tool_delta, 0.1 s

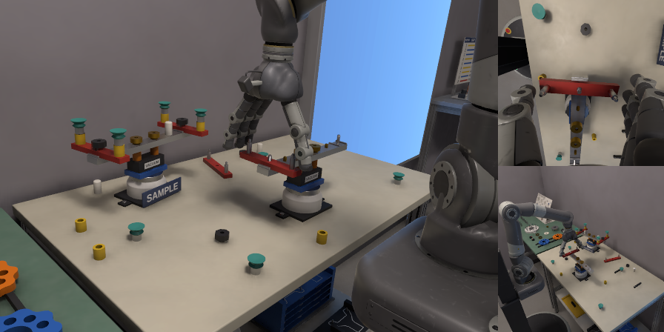R 57 255 808, -1 100 -1, -73 0 69, 152, tips 0 -91 176, 30 91 178, 0 86 179, -30 91 178. Base. Camera 428, 2 34 94, 100 -6 0

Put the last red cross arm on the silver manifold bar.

Rt500499500i500500500m500504499r500499500 B500500500
